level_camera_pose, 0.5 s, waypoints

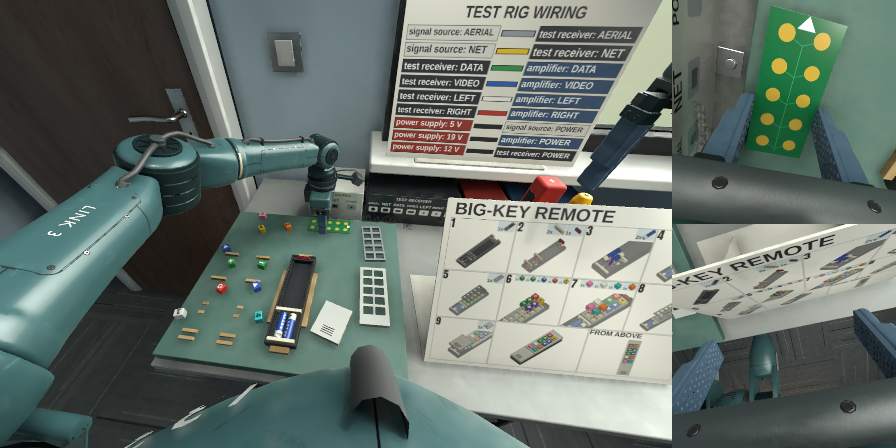R 346 149 228, -1 100 1, 99 1 -12, 110. L -32 456 492, 0 100 0, -11 0 -99, 50. Base. Camera 495, 0 68 73, 100 0 0
R587537307499600501599501488110 L492614373500600500489500401050 B500500500

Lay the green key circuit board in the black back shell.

L490605367500600500508500400043
